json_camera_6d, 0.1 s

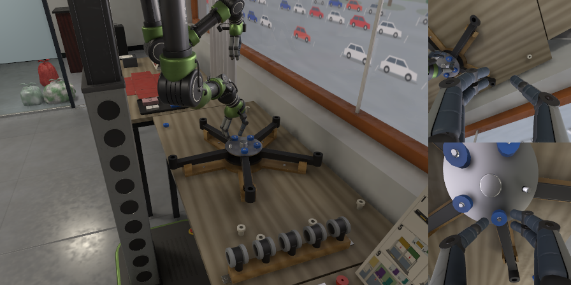R 84 -33 1319, 1 86 51, -87 26 -41, 37, tips 0 -28 146, 12 26 147, -12 26 147. L 99 -393 1423, 3 86 50, 30 -49 82, 36, tips 0 27 146, 12 -26 146, -12 -26 147. Base. Camera 740, -3 -86 -50
{"right": {"position": [0.084, -0.033, 1.319], "rotation": [0.487, 0.437, -0.756, -0.873, 0.258, -0.413], "gripper": 0.037, "thumb": [0.000, -0.028, 0.146], "index": [0.012, 0.026, 0.147], "middle": [-0.012, 0.026, 0.147]}, "left": {"position": [0.099, -0.393, 1.423], "rotation": [-0.955, -0.124, 0.270, 0.295, -0.487, 0.822], "gripper": 0.036, "thumb": [0.000, 0.027, 0.146], "index": [0.012, -0.026, 0.146], "middle": [-0.012, -0.026, 0.147]}, "base": [0.000, 0.000, 0.000]}

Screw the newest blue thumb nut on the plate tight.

{"right": {"position": [0.083, -0.028, 1.321], "rotation": [0.762, 0.307, -0.571, -0.648, 0.392, -0.654], "gripper": 0.036, "thumb": [0.000, -0.028, 0.146], "index": [0.012, 0.026, 0.147], "middle": [-0.012, 0.026, 0.147]}, "left": {"position": [0.100, -0.393, 1.423], "rotation": [-0.955, -0.124, 0.269, 0.295, -0.487, 0.822], "gripper": 0.036, "thumb": [0.000, 0.028, 0.145], "index": [0.012, -0.026, 0.146], "middle": [-0.012, -0.026, 0.147]}, "base": [0.000, 0.000, 0.000]}
